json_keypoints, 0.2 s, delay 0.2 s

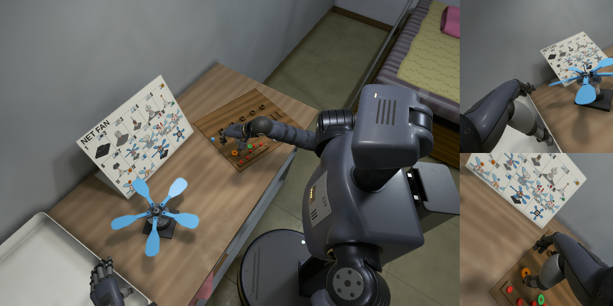R 383 -360 104, 2 -2 -100, 90 -44 2, 58, tips 15 10 125, 24 83 126, 6 84 125, -10 40 66, -22 39 60. L 668 212 151, 16 -54 -82, -67 55 -50, 96, tips 15 12 123, 21 -106 124, 4 -106 125, -13 -107 122, -28 -104 102. Base. Camera 358 361 1088, 2 -57 -82, -99 -11 5
{"right": {"points": [381.3, -357.5, 224.0, 348.0, -342.6, 103.1, 418.3, -376.7, 104.9], "thumb": [15.2, 10.3, 124.5], "index": [23.9, 83.3, 125.6], "middle": [6.2, 83.6, 125.1], "ring": [-9.9, 40.0, 66.4], "little": [-21.5, 39.2, 60.1]}, "left": {"points": [648.6, 277.5, 250.0, 629.7, 244.4, 122.3, 706.9, 180.1, 180.2], "thumb": [15.1, 12.0, 123.1], "index": [21.1, -105.7, 124.2], "middle": [4.0, -106.2, 125.3], "ring": [-12.5, -106.9, 121.5], "little": [-28.1, -104.4, 102.2]}, "base": [0.0, 0.0, 0.000]}

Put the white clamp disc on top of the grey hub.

{"right": {"points": [306.8, -431.3, 209.2, 272.3, -416.5, 88.7, 343.3, -449.8, 89.7], "thumb": [15.4, 10.6, 124.5], "index": [23.9, 83.6, 125.5], "ring": [-10.7, 40.0, 65.9], "little": [-21.2, 39.3, 59.7]}, "left": {"points": [648.5, 277.8, 249.8, 629.7, 244.7, 122.1, 706.9, 180.4, 180.0]}}
